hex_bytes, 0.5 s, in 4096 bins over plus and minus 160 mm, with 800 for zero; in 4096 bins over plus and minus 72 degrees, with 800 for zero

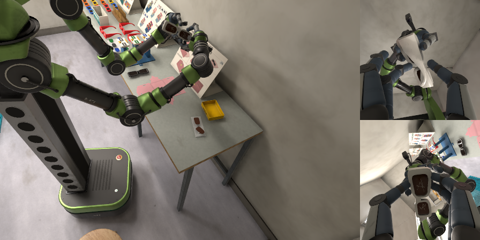R 68 482 924, -38 27 88, -35 85 -40, 38, tips 0 -27 144, 12 28 147, -12 28 147. L 39 467 950, 33 -18 -93, -2 -98 18, 53, tips 0 24 145, 12 -71 147, -12 -23 146. Base. Camera 949, 6 76 65, 100 -8 0

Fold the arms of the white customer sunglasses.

800800800800800800D0E8007F280D80080080080080080080580780E8008008009958007E780C80080080080082080C800800800
